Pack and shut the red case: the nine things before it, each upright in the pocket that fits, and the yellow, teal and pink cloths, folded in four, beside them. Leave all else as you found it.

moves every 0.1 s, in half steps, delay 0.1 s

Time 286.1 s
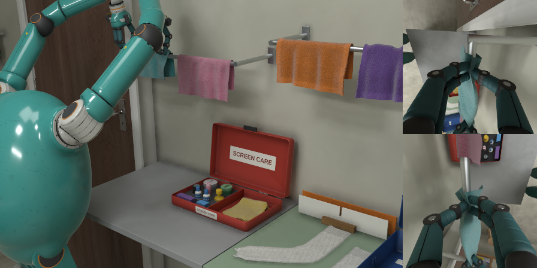C518 R463569728517597519435525428000t500489643i512504646m488504645e458548652 L426569761517597519565475571000t500510643i512493645m488495645e348543743

R501500502t500505498i500494498
R500498500 L501500502
Li500505498
R501498502t500506498m500495498 L500498500
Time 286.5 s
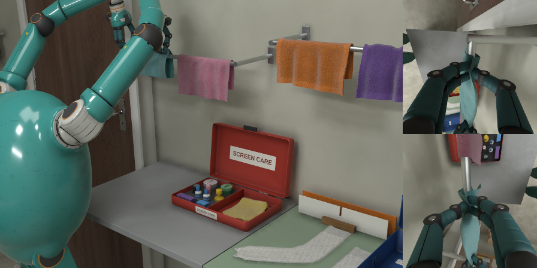C518 R463569728517597519435525428000t500489643i512503645m488503645e457548653 L426569761517597519565475571000t500510643i512493645m488495645e349543743

R500498500 L500498500
R500496500i500494497 L500498500
Rm500494498 L500498500
R498498501 L500498500
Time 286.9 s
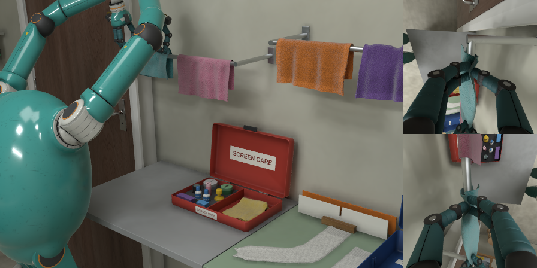C518 R463568728517597519435525428000t500489643i512503646m488503645e457548653 L426568761517597519565475571000t500510643i512494645m488496645e349543743

R500498500 L500498500m500505498
R500498500 L499498498
R500498500 L499498498
L500498500
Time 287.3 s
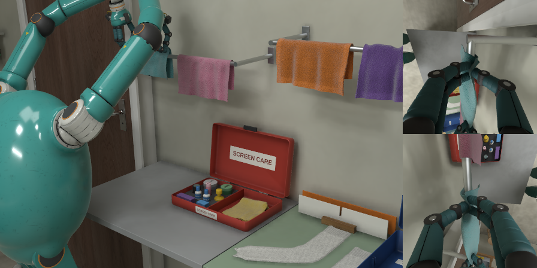C518 R463568728517597519435525428000t500489643i512502645m488503646e457548653 L426568761517597519565475571000t500510643i512494645m488496645e349543742

Lm500505498
R500500500
hold
hold
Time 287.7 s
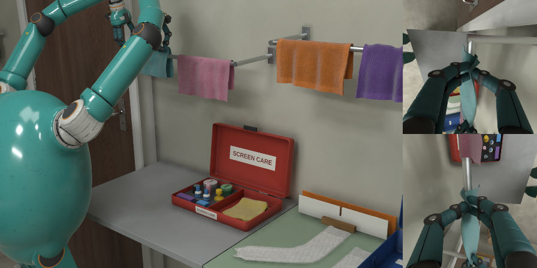C518 R463567728517597519435525428000t500489643i512502645m488503646e456548653 L426567761517597519565475571000t500510643i512494645m488496645e349543742

L500500500
hold
hold
hold
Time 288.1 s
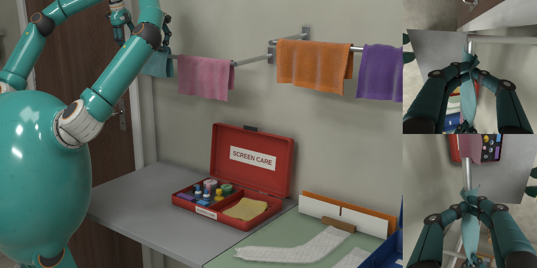C518 R463567728517597519435525428000t500489643i512502645m488503646e456548653 L426567761517597519565475571000t500510643i512494645m488496645e349543742

hold
R499496498t500509496i500492496m500493496 L500496500t500493497i500506497m500507497
R498492496t500515492i500487493m500487493 L497492499t500486494i500512495m500512494
R496484496t500517492i500485493m500486493 L496484496t500485492i500513494m500513493
R492476493t500517492 L495476494t500485492
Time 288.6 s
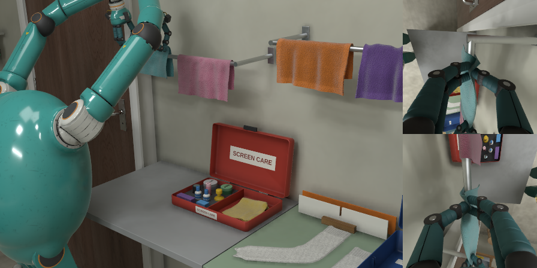C518 R463566728517597519435525428000t500490643i512502645m488502645e456547653 L426566761517597519565475571000t500509643i512495644m488496645e349542742

R487468487498500501500i500486493 L489468488498500501500m500514493
R482466478t500517491i500485492 L484466481
R474474471497500504500m500486492e490480480 L474476471497500504500
R465486462497500504500 L465486462497500504500
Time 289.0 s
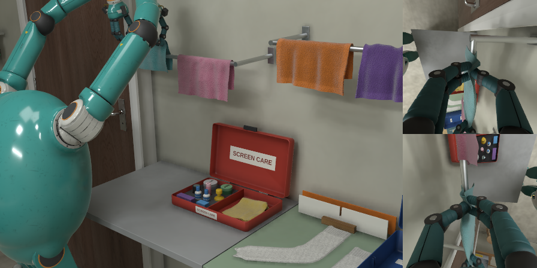C518 R460560725517597518435524428000t500490643i512502646m488502645e453545653 L423560758516597518565476572000t500508642i512496644m488497645e350540739

R460494457497500504500 L460492457497498504500
R460498457496500504500 L460498457496500504500
R462502456496500504500 L461502459496500504500
R463508458496500504500 L461508459495500503500
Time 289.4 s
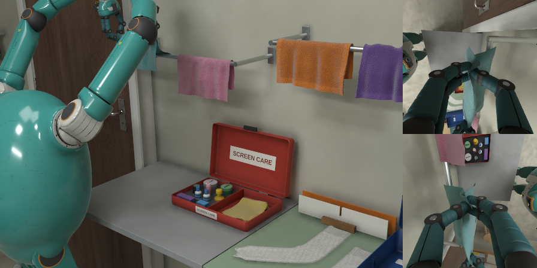C518 R453558717514598516434522428000t500490643i512502646m488502645e454542646 L416558750514598516566479572000t500508642i512496644m488497645e342537739

R464518460494500505500e502486459 L464516460496500504500e477496507
R466528464494500505500 L468526463494500505500e470498506
R471536465494500505500 L470538468494500505500
R474538471494500505500 L474538471493500504500
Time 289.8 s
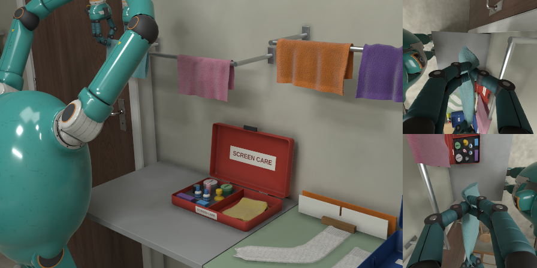C518 R444562707511599512434516427000t500490643i512502646m488502645e456541638 L407562741510599512566484573000t500508642i512496644m488497645e335537741

R480552479494500505500 L479550477494500505500
R481552480494500505500 L481552480494500505500
R484550481494500505500 L484552481494500505500
R485552483494500505500 L485552483494500505500
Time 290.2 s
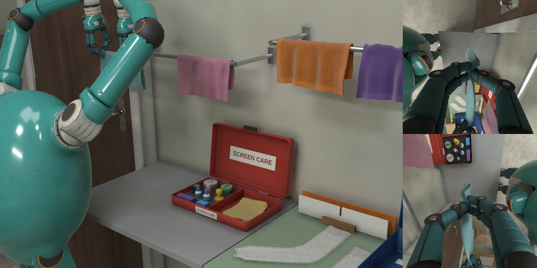C518 R439572702508599508433511426000t500490643i512502646m488502645e460543634 L402572735507599508567489574000t500508642i512496644m488497645e329538744

R487554484496500504500e517512485 L486552485
R488556486e514510484 L488554486496500502500
R488556486499500503500e515512486 L489556488
R490558489 L490558489e490510512
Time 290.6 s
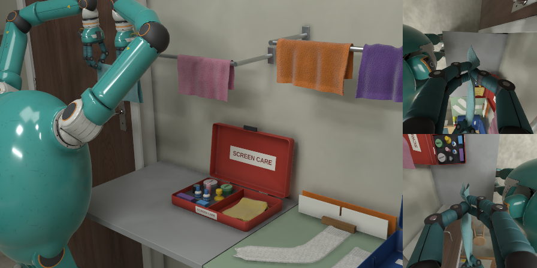C518 R436584698505600505433507426000t500490643i512502646m488502645e464545631 L399584731504600505567493574000t500508642i512496644m488497645e326541747

R491556491499500503500 L491554491498500501500e490506507
R491556491e521522501 L491556491
R493558490498500501500 L493558490499500503500
R493556490498500501500 L493556490
